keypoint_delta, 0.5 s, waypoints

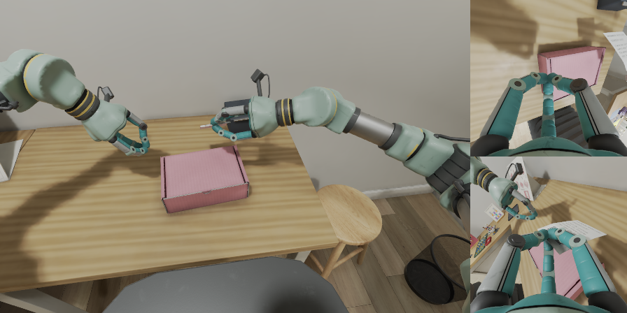R -43 353 450, -93 32 18, 36 86 37, 0, tips 0 -7 146, 7 2 147, -7 4 147. L -233 404 422, 40 89 22, 66 -44 61, 0, tips 0 6 147, 7 -5 146, -7 -5 147. Base. Head -8 46. Camera 1343, 0 72 69, 100 0 0

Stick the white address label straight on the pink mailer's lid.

R481496455501507493501508490t500505497i490497494m509494494 L500500500t500496498i497501498m504501498 B500500500
